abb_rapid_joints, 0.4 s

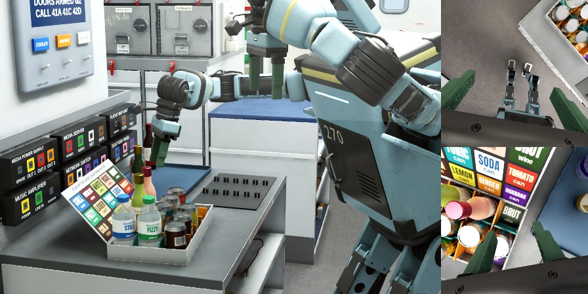R joints 99 54 -74 104 -106 87 44, 539 -294 172, 26 1 -97, 7 -100 0, 53. L joints 135 35 -72 101 118 -115 76, 401 163 435, 0 0 -100, 0 -100 0, 110. Torso joints 455. Base. Camera 916 1370 639, -31 -92 -25, -95 32 0
T_ROB_R: MoveAbsJ [98.6,54.3,-74.0,104.3,-105.9,87.2,44.1], vmax, fine, tool0;
T_ROB_R: g_MoveTo 52.6;
T_ROB_L: MoveAbsJ [134.7,35.1,-72.0,101.1,117.9,-115.3,75.8], vmax, fine, tool0;
T_ROB_L: g_MoveTo 110.0;
Set_torso [454.5];
Set_base [0.0,0.0,0.0];

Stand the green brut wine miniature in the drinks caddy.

T_ROB_R: MoveAbsJ [101.9,61.4,-72.6,96.9,-102.5,89.2,39.7], vmax, fine, tool0;
T_ROB_R: g_MoveTo 41.6;
Set_base [0.0,0.1,0.0];
